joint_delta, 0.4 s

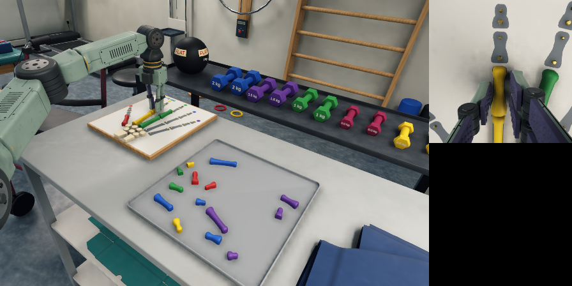R joints -48 98 87 53 85 98 -19, 849 240 43, 0 0 -100, 23 -97 0, 20. Torso joints 567. Base. Camera 212 -480 511, 68 47 -55, 60 -80 5

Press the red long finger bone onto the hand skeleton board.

R480525484572481520420510 B500500500
